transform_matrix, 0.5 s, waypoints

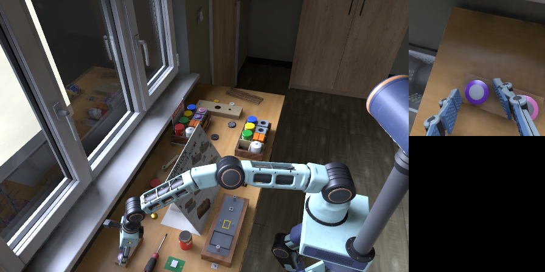R 748 306 52, 29 17 -94, 49 -87 0, 59. Base. Camera 209 788 1214, 26 -71 -66, -95 -31 -3
matrix: 0.818 0.494 0.294 0.748 0.465 -0.869 0.166 0.306 0.338 0.001 -0.941 0.052; gripper: 0.059
base: 0.000 0.000 0.000

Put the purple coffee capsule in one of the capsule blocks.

matrix: 0.817 0.494 0.297 0.748 0.465 -0.869 0.167 0.307 0.341 0.002 -0.940 0.051; gripper: 0.038
